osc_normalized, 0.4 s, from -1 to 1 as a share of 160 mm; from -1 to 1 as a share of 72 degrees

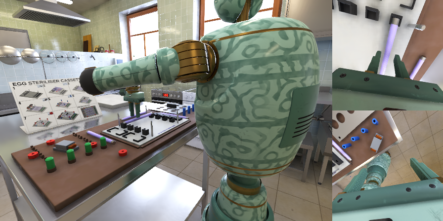R 396 -261 241, 0 0 -100, 0 -100 0, 110. L 481 250 81, 0 0 -100, 94 33 0, 34. Base. Camera -312 564 323, 81 -52 -26, -55 -84 -3

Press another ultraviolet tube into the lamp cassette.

[0.000, 0.000, 0.000, 0.000, 0.000, 0.000, -1.00, 0.392, -0.090, 0.160, 0.000, 0.000, 0.000, 0.39, 0.000, 0.000, 0.000]
